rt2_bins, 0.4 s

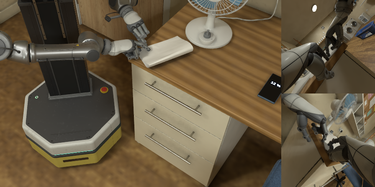R 165 359 731, -1 44 -90, -6 90 44, 0, tips 27 85 103, 31 119 131, 5 44 70, -11 41 64. L 84 404 743, 49 41 -77, -79 -17 -59, 28, tips 14 -20 134, 16 -82 136, 6 -47 80, -11 -44 71. Camera 1208 252 1764, -63 8 -77, 13 99 -1

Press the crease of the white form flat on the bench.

0 127 128 128 128 128 128 255 128 128 128 127 127 127 128 128 128 128 128 128 128 128 128 128 128 128 187 128 128 128 128 128 128 128 128 128 128 128 128
